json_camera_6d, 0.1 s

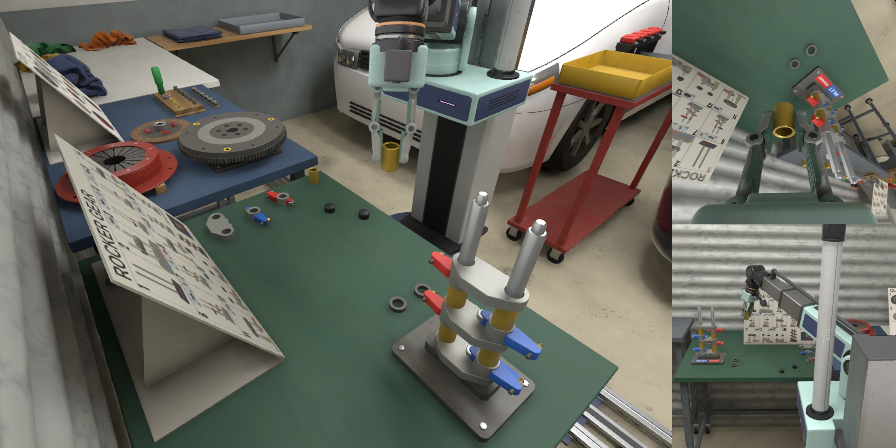R 78 -104 534, -3 94 33, 99 7 -12, 24. Camera 1264, -2 -80 -60
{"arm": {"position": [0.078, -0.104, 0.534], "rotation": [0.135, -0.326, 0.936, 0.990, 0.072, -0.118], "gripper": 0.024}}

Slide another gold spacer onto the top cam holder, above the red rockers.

{"arm": {"position": [0.105, -0.099, 0.471], "rotation": [0.135, -0.323, 0.937, 0.991, 0.070, -0.118], "gripper": 0.000}}
